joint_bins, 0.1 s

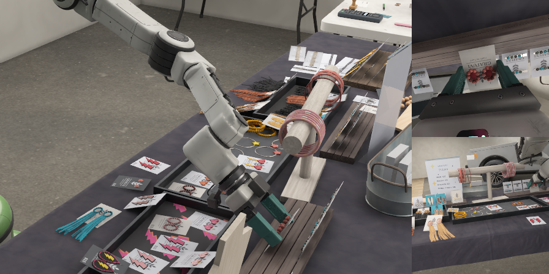R joints 57 75 83 37 -27 -53 -68, 591 -763 63, 56 -56 -62, 71 71 0, 70. Torso joints 336. Camera -20 -1802 823, 35 84 -43, 93 -36 6

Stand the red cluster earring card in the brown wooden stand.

126 128 129 132 129 126 126 182 128
